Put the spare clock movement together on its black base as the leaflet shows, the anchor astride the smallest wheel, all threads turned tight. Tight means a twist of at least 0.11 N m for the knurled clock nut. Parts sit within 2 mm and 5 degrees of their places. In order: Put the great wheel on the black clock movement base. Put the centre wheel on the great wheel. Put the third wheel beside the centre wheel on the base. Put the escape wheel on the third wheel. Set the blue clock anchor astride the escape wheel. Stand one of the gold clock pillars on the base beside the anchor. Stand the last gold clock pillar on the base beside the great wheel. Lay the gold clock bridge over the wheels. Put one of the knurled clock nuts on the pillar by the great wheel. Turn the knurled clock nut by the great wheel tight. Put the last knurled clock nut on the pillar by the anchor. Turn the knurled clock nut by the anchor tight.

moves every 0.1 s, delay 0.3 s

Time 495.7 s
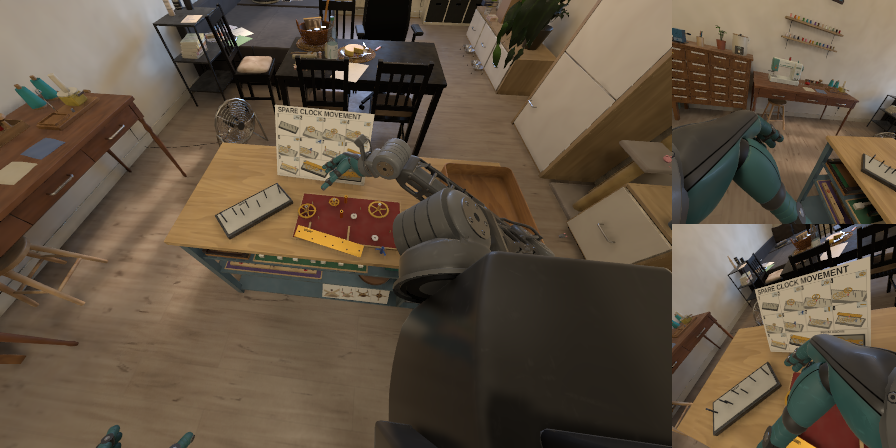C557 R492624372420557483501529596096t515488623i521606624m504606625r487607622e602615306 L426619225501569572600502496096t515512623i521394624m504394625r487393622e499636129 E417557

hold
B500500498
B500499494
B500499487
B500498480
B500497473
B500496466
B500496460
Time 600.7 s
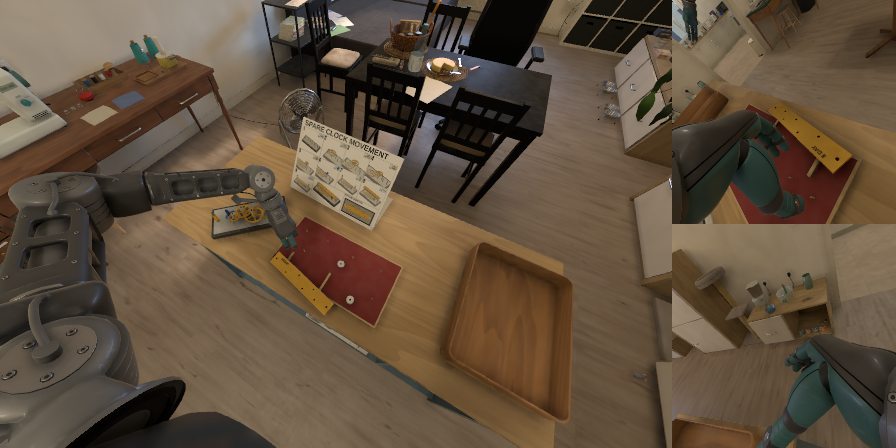C559 R626623171525557578582529451096t515488623i521606624m504606625r487607622e513615109 L457665340499599514448488585060t515491624i524415626m506415625r490460566e382581309 E536559

L507500478502520502500
L507500478502520502500
L507501478502520502500
L507502478502520502500
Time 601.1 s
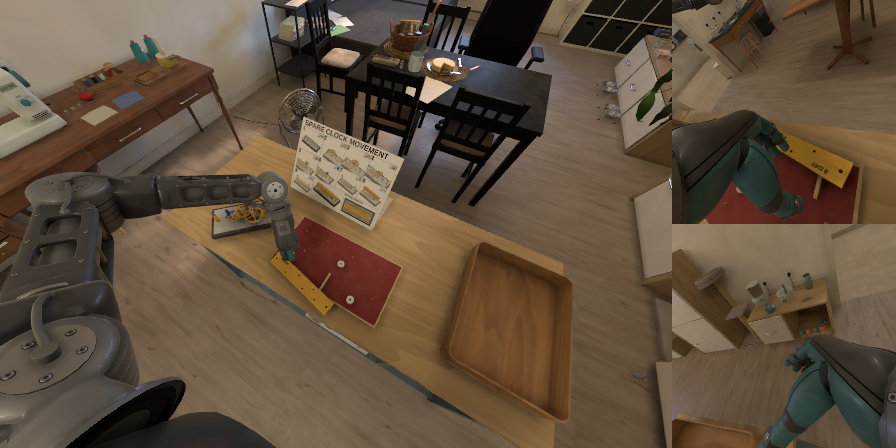C559 R626623171525557578582529451096t515488623i521606624m504606625r487607622e513615109 L460665331498599516474484595060t515491624i524415626m506415625r490460566e385582311 E536559

L507503478503520502500
L507506478503520502500
L506509479503520501500e513506506
L506512481502520501500
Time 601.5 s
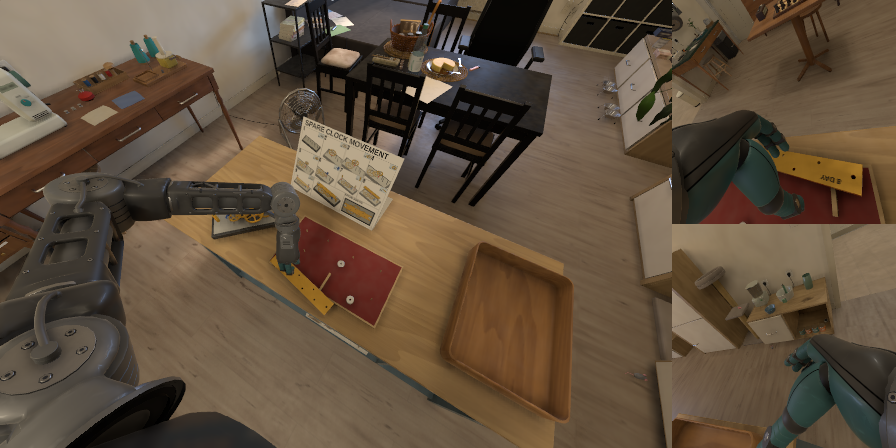C559 R626623171525557578582529451096t515488623i521606624m504606625r487607622e513615109 L464666322501598519503481598060t515491624i524415626m506415625r490460566e389585313 E536559

L505515484503520501500
L504518487503520501500
L502520490503520501500
L501521494503519500500
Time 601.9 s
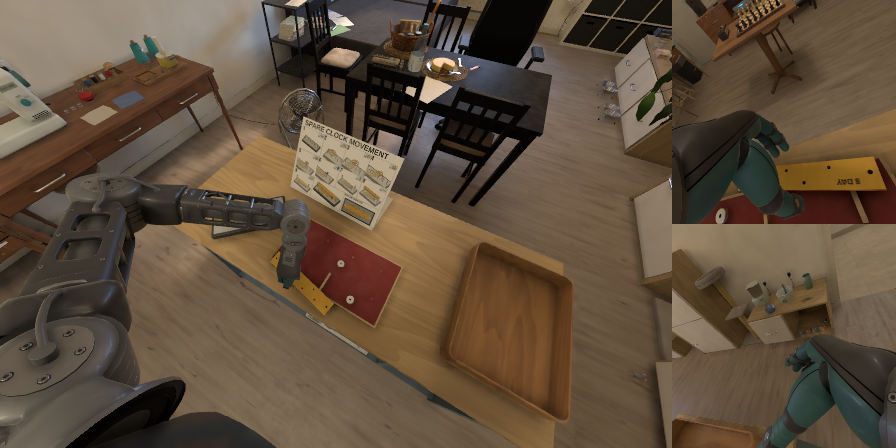C559 R626623171525557578582529451096t515488623i521606624m504606625r487607622e513615109 L466669313505597522531477592060t515491624i524415626m506415625r490460566e393587315 E536559

L500522497503518500500
L500517498502514500500
L500508499501508500500
hold
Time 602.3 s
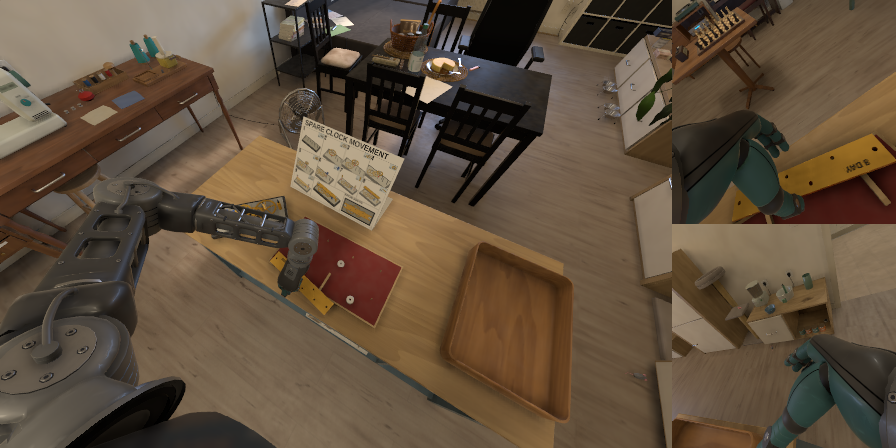C559 R626623171525557578582529451096t515488623i521606624m504606625r487607622e513615109 L468677309510596524556474579060t515491624i524415626m506415625r490460566e399592317 E536559

hold
hold
L500501500t500497500i499501500m500501500
L501503501t500492500i499503500m500503500r500499498
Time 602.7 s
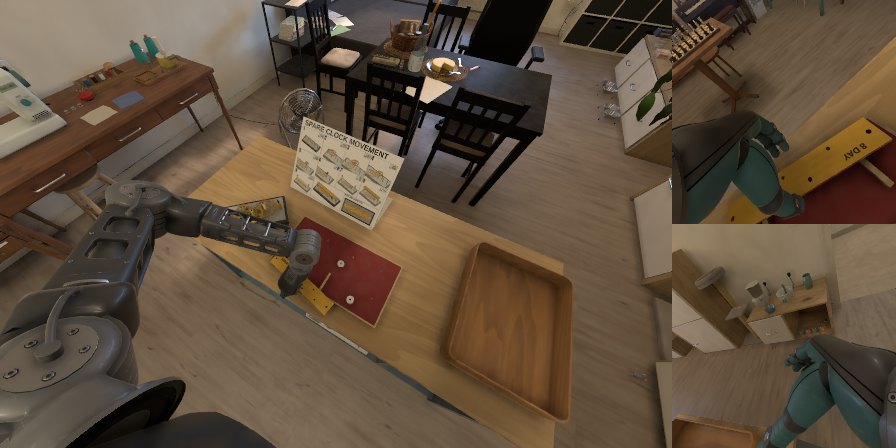C559 R626623171525557578582529451096t515488623i521606624m504606625r487607622e513615109 L468681309514596525566473570060t515491624i524415626m506415625r490460566e400594317 E536559

L501506502t500497500i500501500m500501500r500499500
L501506502t500494500i500503500m500503500r500500499
L501506501500499500500t500503500i500501500m501501500r500501501
L501506501
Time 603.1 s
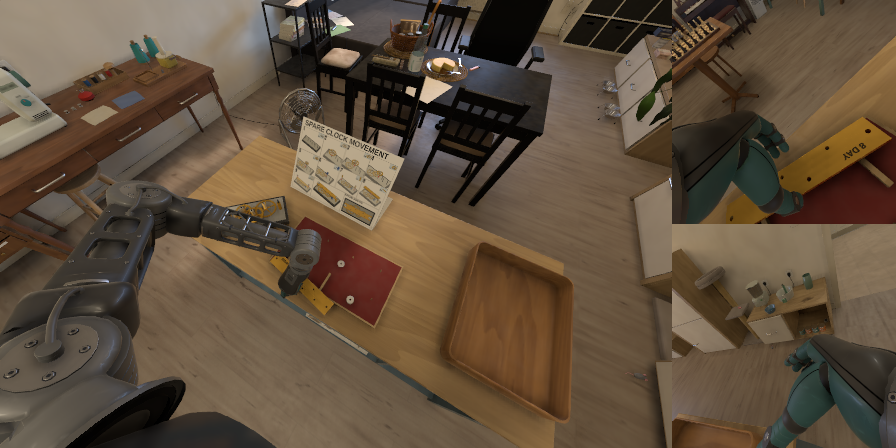C559 R626623171525557578582529451096t515488623i521606624m504606625r487607622e513615109 L468682309514596525566473570054t515486624i523417626m506417625r490459565e401594317 E536559

L501506501r500500501
L501506502
L500506502
L501506501
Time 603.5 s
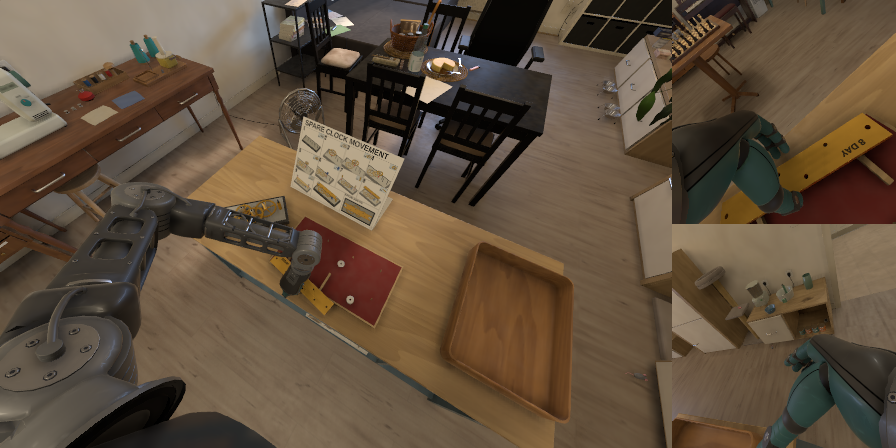C559 R626623171525557578582529451096t515488623i521606624m504606625r487607622e513615109 L468685310513596525565473571054t515487624i523418626m507418625r490460566e402595317 E536559

L501505501
L501505501
L500505502
L500505502
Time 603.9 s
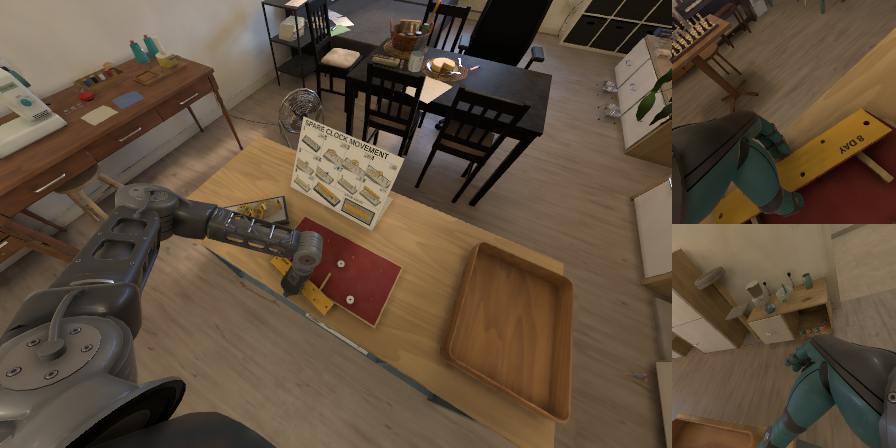C559 R626623171525557578582529451096t515488623i521606624m504606625r487607622e513615109 L469687310513596525565473571055t515488624i523418626m507418625r490460566e403596317 E536559

L501504501
hold
hold
hold
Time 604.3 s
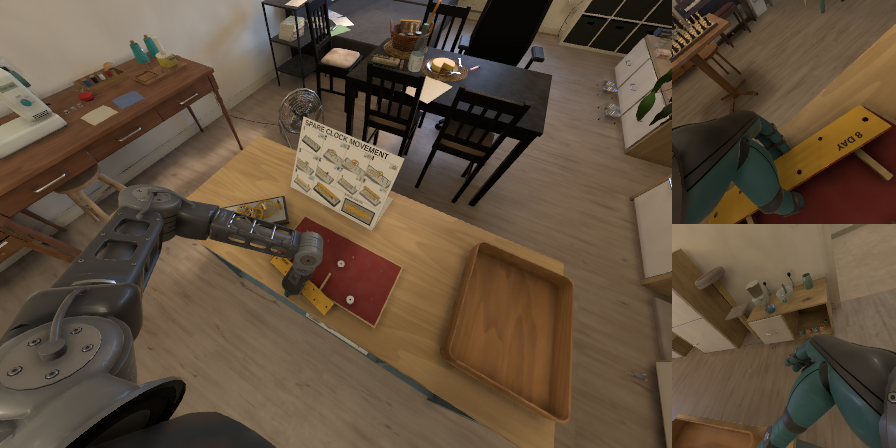C559 R626623171525557578582529451096t515488623i521606624m504606625r487607622e513615109 L469689311513596525565473571055t515488624i523418626m507418625r490460566e404597317 E536559

Lt500495500i500505500m500505500
hold
Lt500495500i501500500m499500500
Lt500496500i500498500
Lt500496500m500498500
Lt500496500
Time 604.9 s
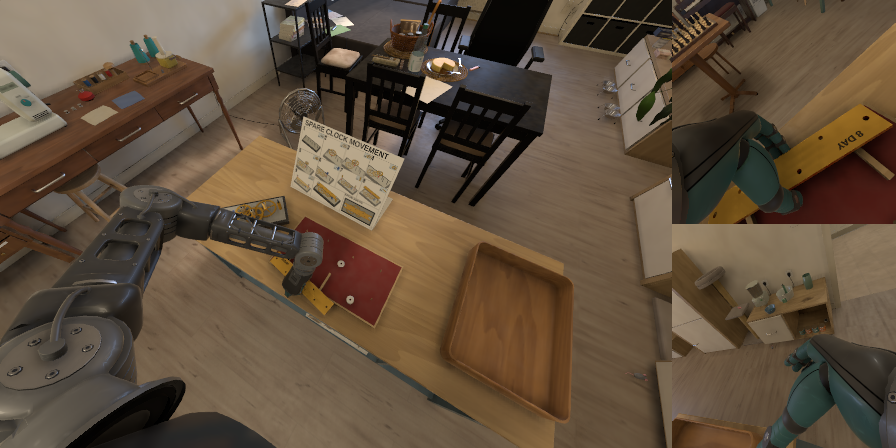C559 R626623171525557578582529451096t515488623i521606624m504606625r487607622e513615109 L469690311513596525565473571049t515485624i524420626m507420625r490460566e404598317 E536559

Lt500496500
hold
Lt500494499i500504499m500504499r500500499
Lt501483496i499510499m499510498r500500497
Lt502472492i499515498m499515497
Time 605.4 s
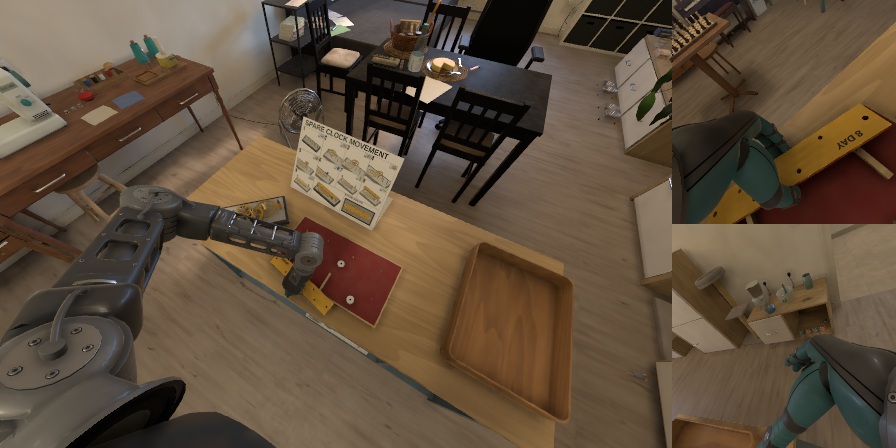C559 R626623171525557578582529451096t515488623i521606624m504606625r487607622e513615109 L469689311513596525565473571046t515479624i524418626m507418625r490460566e404598317 E536559

Li499515498r500500497
L500500500t502472491i499516498m500515496r500500497
Lr500500497
Lr500500497
hold
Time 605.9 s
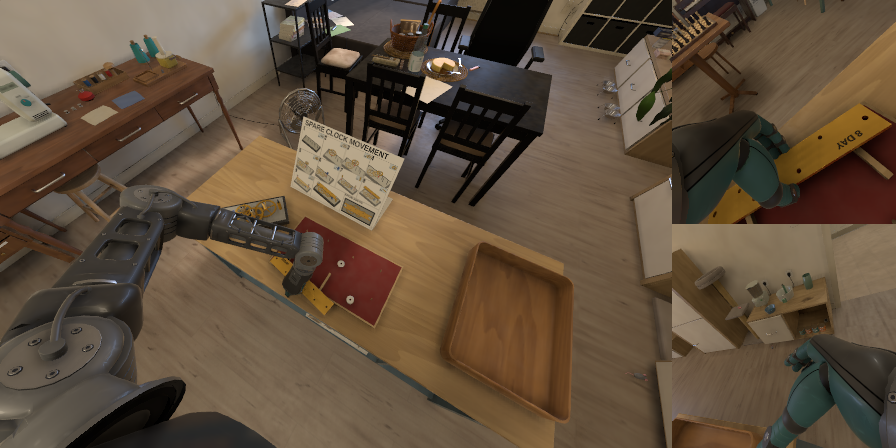C559 R626623171525557578582529451096t515488623i521606624m504606625r487607622e513615109 L469690311513596525565473571042t515478624i524420625m506420625r490460563e404598317 E536559

Lr500499497
L500498500500499500500
L500492500500497500500
L500486500500492500500r500499499
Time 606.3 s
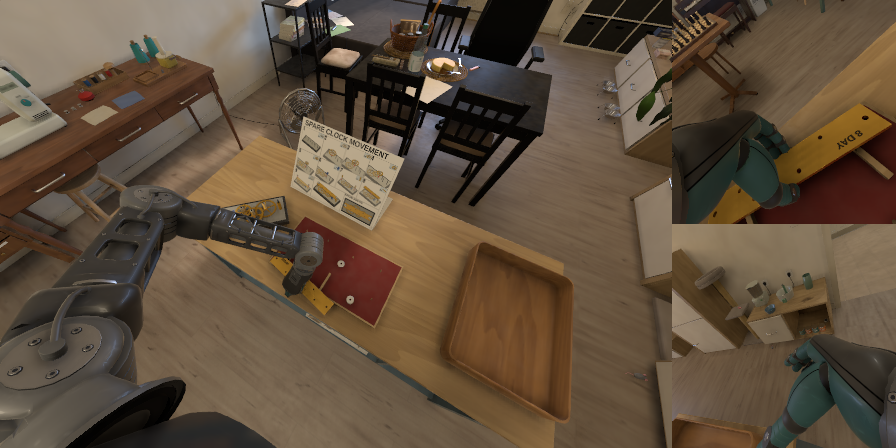C559 R626623171525557578582529451096t515488623i521606624m504606625r487607622e513615109 L469690311513596525565473571042t515477624i524420625m506420625r490460559e404598317 E536559

L500481501499486500500
L500479502499482501500
L500479502498480501500t503472491r500499499e492489500
L500480503498479500500e491490499
